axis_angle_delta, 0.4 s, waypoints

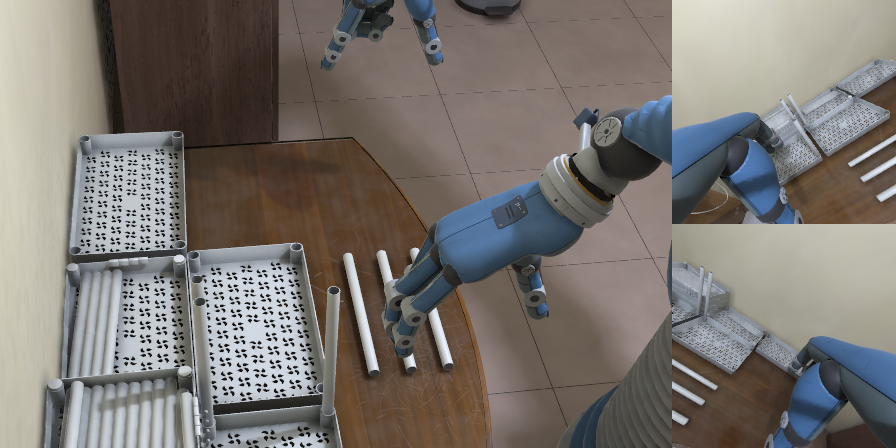R 648 -387 987, 0 0 -100, 100 0 0, 111, tips 27 -18 196, 27 168 197, 11 71 128, -18 64 112. L 645 219 993, 0 0 -100, -100 0 0, 154, tips 27 17 196, 37 -167 198, 7 -168 200, -22 -169 194. Camera 989 1123 1978, -13 -73 -67, -99 15 4

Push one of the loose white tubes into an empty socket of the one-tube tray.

right position: 0.0 0.2 -0.2; rotation: -0.44 -0.79 0.43 0.1; gripper: 9.6; thumb: 0.0 1.1 0.2; index: -0.1 -1.2 0.3; middle: 0.0 -0.1 -0.8; ring: 0.0 0.0 -0.4
left position: 0.1 0.0 0.0; rotation: -0.62 -0.71 -0.33 0.1
